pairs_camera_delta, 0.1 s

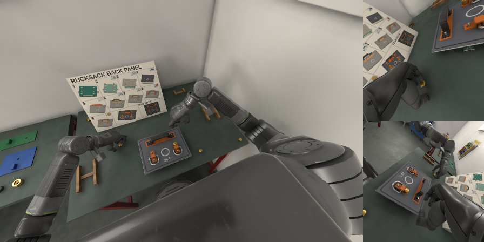R -8 23 603, 0 57 82, -93 30 -22, 15, tips 17 26 106, 17 68 108, 6 43 74, -10 40 66, -22 39 60. L -325 132 652, 0 57 82, -52 70 -49, 5, tips 18 -32 106, 18 -60 108, 6 -44 66, -10 -41 60, -21 -41 54. Base. Head -23 55. Camera 1465, 0 -57 -82

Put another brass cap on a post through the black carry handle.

R: position x=+0 y=+0 z=+0 grip=-1 thumb thumb_x=+0 thumb_y=+0 thumb_z=+0 index index_x=+0 index_y=+0 index_z=+0 middle middle_x=+0 middle_y=+0 middle_z=+0 ring ring_x=+0 ring_y=+0 ring_z=+0 little little_x=+0 little_y=+0 little_z=+0 | L: position x=+27 y=-14 z=-20 rotation rx=+0.0 ry=-3.7 rz=-4.9 grip=-4 thumb thumb_x=+0 thumb_y=-1 thumb_z=-1 index index_x=+0 index_y=+4 index_z=-2 middle middle_x=+0 middle_y=+0 middle_z=+0 ring ring_x=-1 ring_y=+0 ring_z=+0 little little_x=+0 little_y=+0 little_z=+0 | base forward=+0 left=+0 turn_left=+0.0
